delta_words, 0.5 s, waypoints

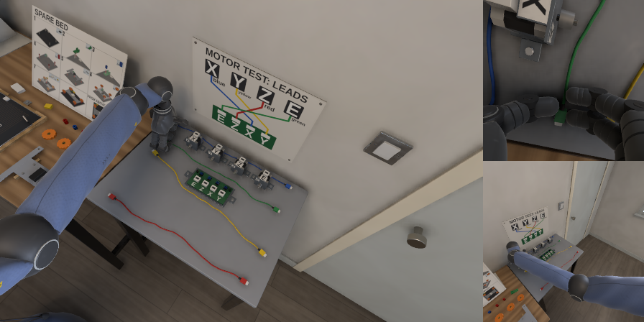R -164 836 600, 0 100 -1, -31 -1 -95, 8, tips 0 -17 158, 15 12 160, -15 14 160. Base. Camera 838, 12 83 54, 99 -15 0

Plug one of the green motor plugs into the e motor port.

R down 1 close 3t500499500i500493499m500501500
